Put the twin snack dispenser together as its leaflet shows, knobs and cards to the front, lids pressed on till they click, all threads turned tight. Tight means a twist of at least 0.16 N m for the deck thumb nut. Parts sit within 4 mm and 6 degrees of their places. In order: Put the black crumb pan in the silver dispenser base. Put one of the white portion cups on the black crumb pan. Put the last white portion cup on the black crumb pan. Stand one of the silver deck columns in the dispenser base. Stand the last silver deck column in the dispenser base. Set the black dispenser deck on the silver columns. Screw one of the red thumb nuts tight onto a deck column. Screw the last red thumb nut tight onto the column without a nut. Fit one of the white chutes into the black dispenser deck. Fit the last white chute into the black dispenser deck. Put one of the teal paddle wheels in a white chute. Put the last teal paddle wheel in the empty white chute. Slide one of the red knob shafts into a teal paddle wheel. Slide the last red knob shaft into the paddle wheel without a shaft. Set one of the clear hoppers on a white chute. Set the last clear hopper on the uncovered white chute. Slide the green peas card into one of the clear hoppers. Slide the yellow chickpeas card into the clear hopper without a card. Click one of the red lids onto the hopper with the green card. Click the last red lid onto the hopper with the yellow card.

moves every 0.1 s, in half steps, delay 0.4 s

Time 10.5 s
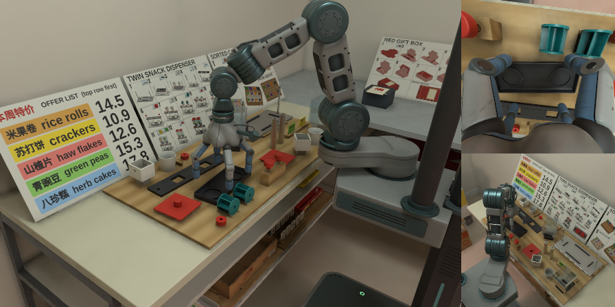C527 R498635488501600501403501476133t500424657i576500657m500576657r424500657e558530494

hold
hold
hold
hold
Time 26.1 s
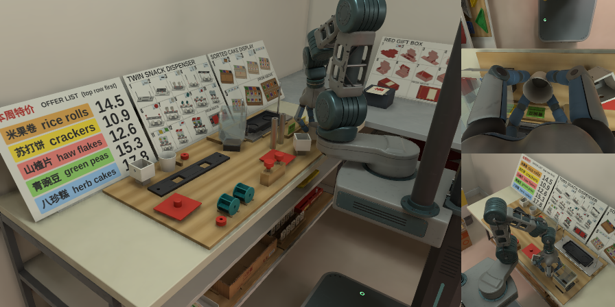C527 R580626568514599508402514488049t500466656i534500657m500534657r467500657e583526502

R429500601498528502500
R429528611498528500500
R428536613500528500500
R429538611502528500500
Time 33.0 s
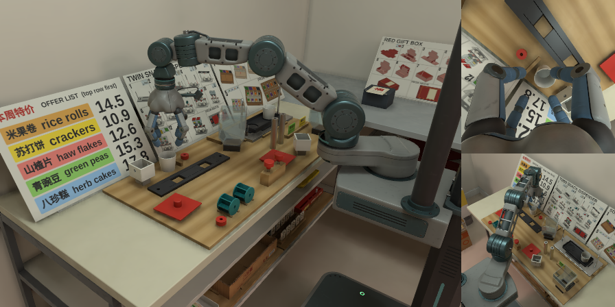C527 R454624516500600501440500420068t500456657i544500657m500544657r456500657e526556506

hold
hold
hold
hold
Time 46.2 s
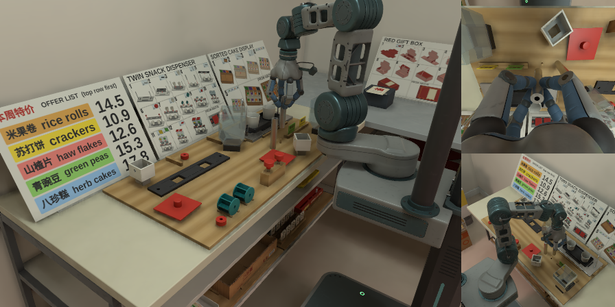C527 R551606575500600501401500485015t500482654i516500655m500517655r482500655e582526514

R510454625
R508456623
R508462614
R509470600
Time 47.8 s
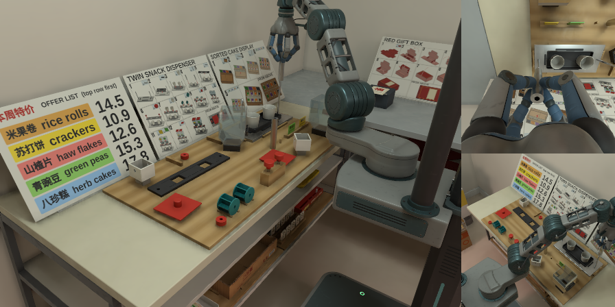C527 R555585634500600500401500485015t500482654i516500655m500517655r482500655e578543569

R500506500t500516491m499472481r530499479
R500508500
R500508500
R500510500
R500510500
R500510498
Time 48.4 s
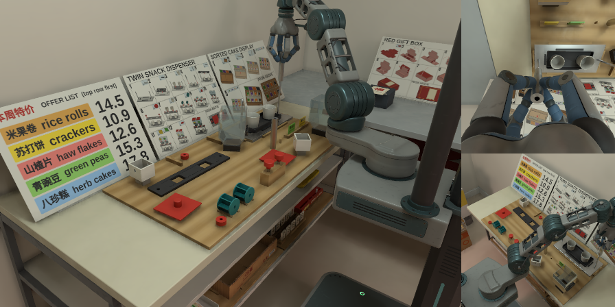C527 R555585634500600500401500485015t500482655i516500655m500517655r482500655e578542569

R500508498
R500506500
Ri472499480m499472481r530499479
Ri472499480m499472481r530499479
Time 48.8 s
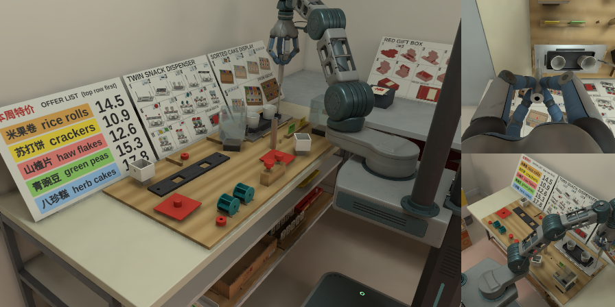C527 R554588634500600500401500485015t500482655i516500655m500517655r482500655e578542568

Ri472499480m499472481
Ri472499480m499472481
R500508498i472499480m499472481r531499478
R500522498i472499480m499472481r531499478
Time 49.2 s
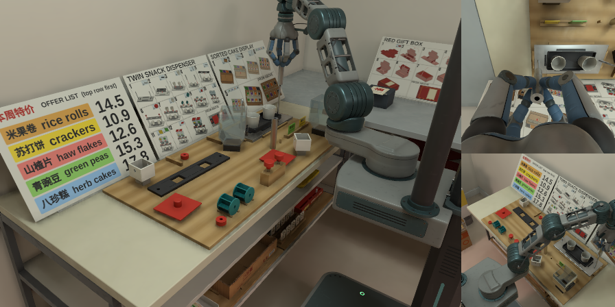C527 R554589634500600500401500485015t500482655i516500655m500517655r482500655e578542568

R500538498i471499480m499472481r531499478
R500552498i471499480m499472481r530499478e507488487
R500562498i471499480m498472481r530499478e508486490
R500568498502500500500i471499480m498472481r530499478e504492493
R500572500i471499480m498472481r530499479e497500495
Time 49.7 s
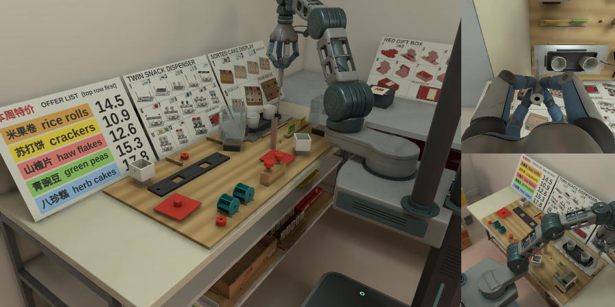C527 R555593633500600500401500485015t500482655i516500655m500517655r482500655e578541566

R498570500i471499480m498472481r530499479
R500562500i471499480m498472481r530499479
R500552500i471499480m498472481r530499479
R500538498i471499480m498472481r530499479
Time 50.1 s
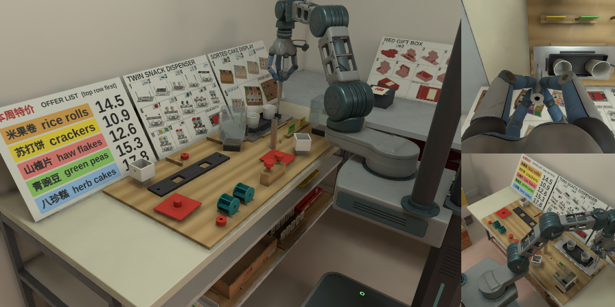C527 R554608633500600501401500485015t500482655i516500655m500517655r482500655e579540565

R500526500i471499480m498472481r530499479
R500516500i471499480m498472481r531499478
Ri471499480m498472481r531499478
Rt500516492i471499480m498472481r530499479
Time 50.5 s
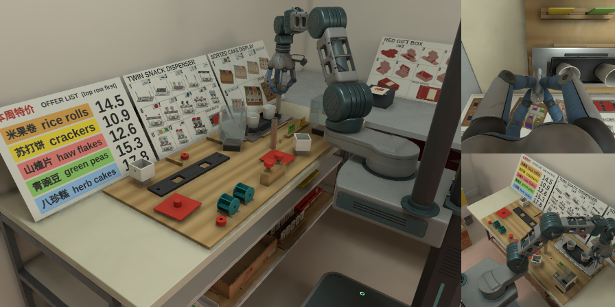C527 R554620633500600501401500485015t500482655i516500655m500517655r482500655e578541566

Ri471499480m498472481r530499479
Ri471499480m498472481r530499479
Rt500508496i485499491m499485492r517499491
Rt500500499i501500500m500501500r501500500
Rt500498500i502500500m500502500r498500500
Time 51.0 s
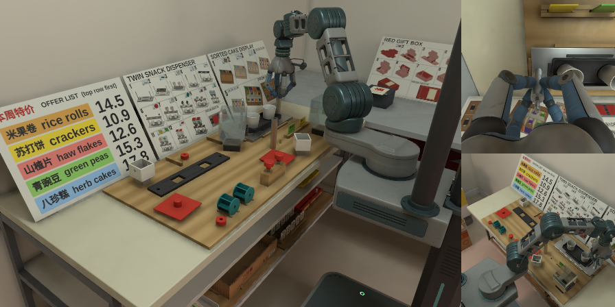C527 R554622633500600501401500485019t500480655i519500656m500519655r480500656e578541566

hold
R502502500
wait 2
R500500500
hold
R500488500t500499500i501500500m500501500r499500500
R500466500
R500442498
R499426496500498500500
R495422476498488500500
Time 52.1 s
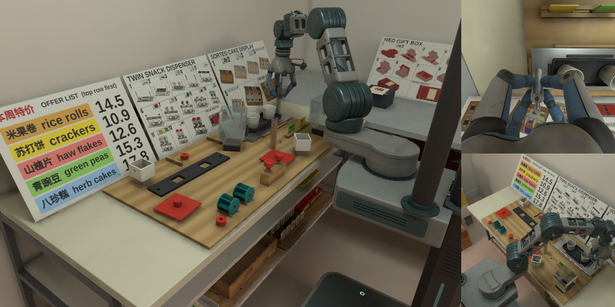C527 R555622633500600501401500485021t500480655i519500655m500519655r479500655e578541566

R490426445498472500500t500498501i504500501m500503501r498500501
R485446411500460500500t500496502i505500502m500505502r496500502
R482478386500452500500t500496502i506500502m500505502r496500502
R480504375498448498500t500497501m500504501r496500501
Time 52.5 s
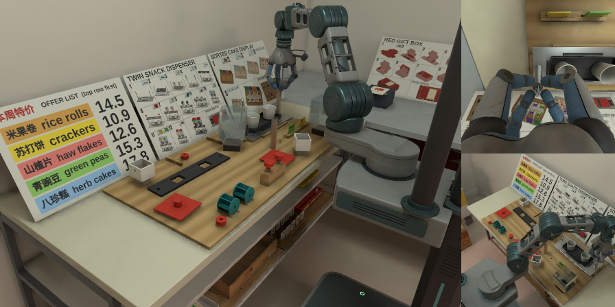C527 R554609632500600501401500484022t500479655i520500655m500520655r478500655e579538563

R481518373498446498500t500498501m500503501
R479522373498444500500
R479522371498444500500i501500500e513488403
R481522373498446498500
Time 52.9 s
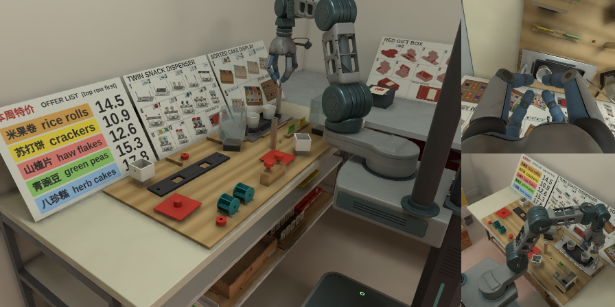C527 R551600612499600501411500455030t500475657i525500657m500524657r475500657e581529543

R479522373498450498500
R480522383498456500500
R484522396496466499500
R487522417496478499500
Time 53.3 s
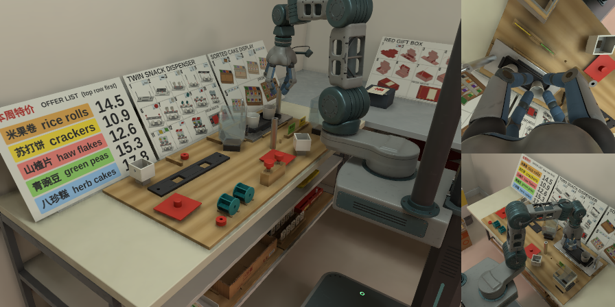C527 R547605585499600501436500423034t500473658i526500657m500526657r473500657e584526521

R490522443498490500500
R495518468
R499508487
hold
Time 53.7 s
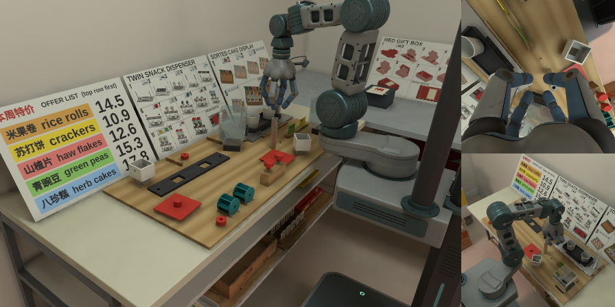C527 R543610561500600500461500408034t500473658i527500657m500526658r473500657e590527508

hold
hold
hold
hold
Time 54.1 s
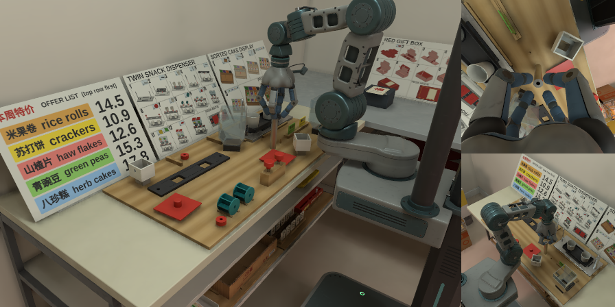C527 R542613555500600500464500407034t500473658i527500657m500526658r473500657e591527506

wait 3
R498514500
R498528502
R498532502
R500526500
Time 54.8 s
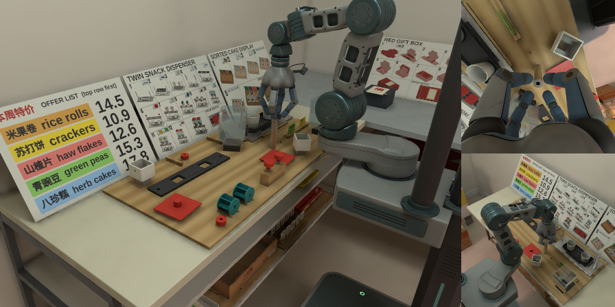C527 R542612555500600500463500407034t500473658i527500657m500526658r473500657e591527506

R502514498
hold
R500500500
hold
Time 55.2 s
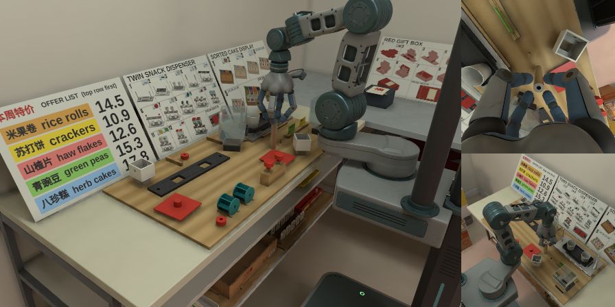C527 R542618555500600500463500407034t500473658i527500657m500526658r473500657e589527508

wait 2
Rt500511500i489500500m500490500r511500500
Rt500506498i492500497m500491497r508500498
Rt500504500i497500500m500496500r503500500
Rt500504500i496500500m500495500r504500500
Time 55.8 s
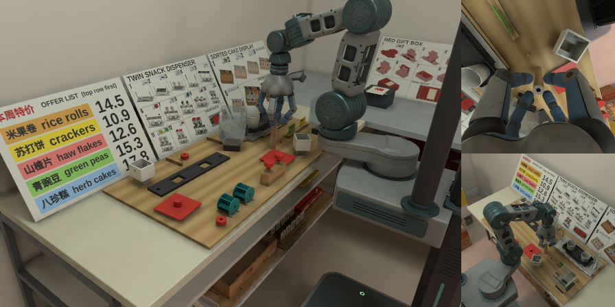C527 R542619555500600500463500407034t500473658i527500657m500526658r473500657e589527508

Rt500503501i498500501m500498501r502500501
Rt500504500i497500501m500496500r503500501
Rt500505497i494500497m500493496r506500497
Rt500514492i481500489m500479488r519500489
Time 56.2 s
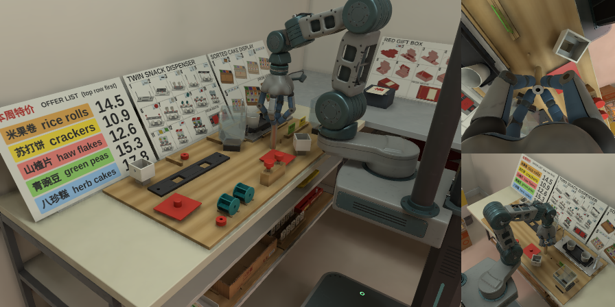C527 R542619555500600500463500407020t500480657i520500657m500520657r480500657e589527508

Rt500521487i471500480m500469479r529500480
Rt500521487i470500480m500468479r530500480
Rt500522487i469500479m500467477r531500479
Rm500466477
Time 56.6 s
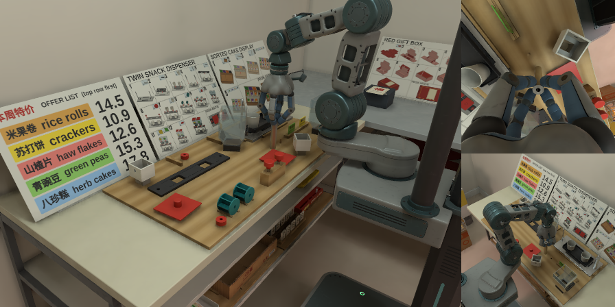C527 R542619555500600500463500407015t500483657i517500657m500518657r483500657e589527508

Ri469500478r531500478
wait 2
R500482500
R500462502
R497446503500504500500
R490436508500508500500e497500493
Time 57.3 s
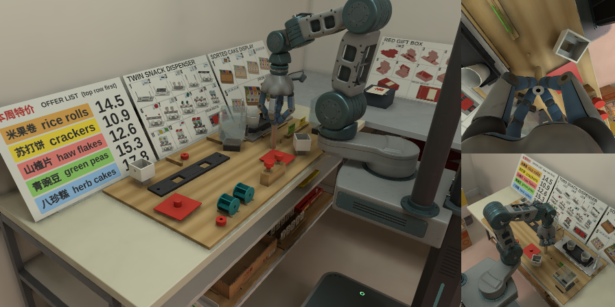C527 R542619555500600500463500407014t500484656i516500656m500517657r484500656e589527508

R475426521500516500500e482496506
R460418532500526500500
R447416546498536500500
R438418552498540500500
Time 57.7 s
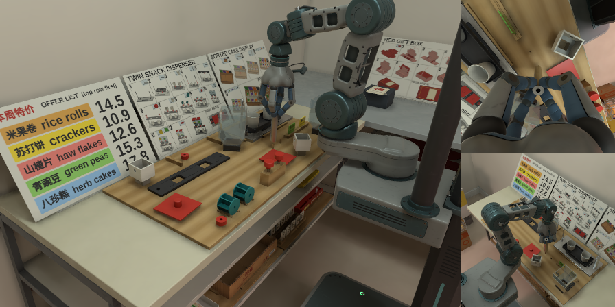C527 R541608556500600500461500408014t500484656i516500656m500517657r484500656e590527506

R433424555500540500500
R432430557500538500500
R437444554500530500500
R445462547500524500500
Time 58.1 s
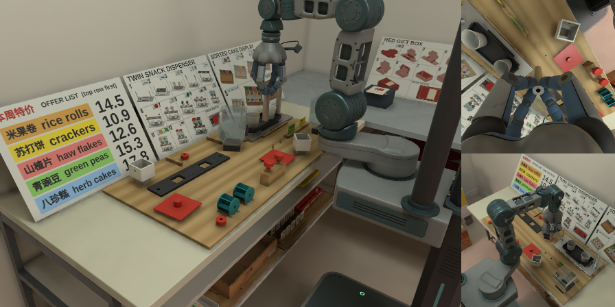C527 R531590565500600500440500420014t500484656i516500656m500517657r484500656e582526514

R458486534500514502500
R473508521
R487512512
hold
